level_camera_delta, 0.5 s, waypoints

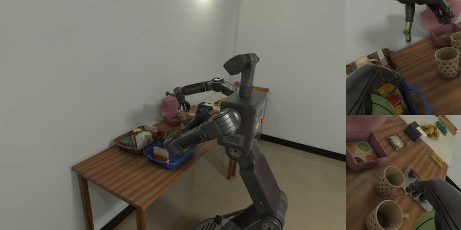R 83 617 1643, 1 100 0, 43 0 90, 96, tips 15 -20 119, 21 113 120, 4 113 121, -13 114 118, -28 111 97. L 148 639 1414, 10 92 38, 76 18 -63, 96, tips 15 9 124, 24 -103 125, 7 -103 125, -9 -40 66, -21 -39 59. Base. Camera 830, 1 36 93, 100 -2 0

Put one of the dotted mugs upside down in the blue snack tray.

R499499498500500500499t500499500i500500500r500500501l500500500 L499500499500500500499t500500500i500500500m500500500r500500499l500500500 B504454475
